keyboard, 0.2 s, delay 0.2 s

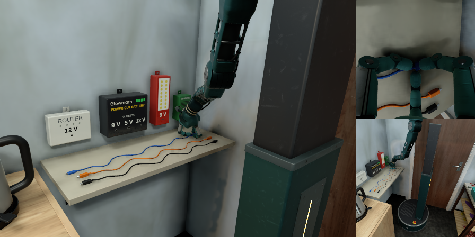R 92 428 1162, 20 87 45, 97 -25 5, 15, tips 0 -15 137, 14 8 137, -15 8 136. Base. Camera 433, 1 29 96, 100 -5 0

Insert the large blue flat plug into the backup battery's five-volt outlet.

> x15 thumb 0 11 -8 index -14 -8 -12 middle 14 -8 -12
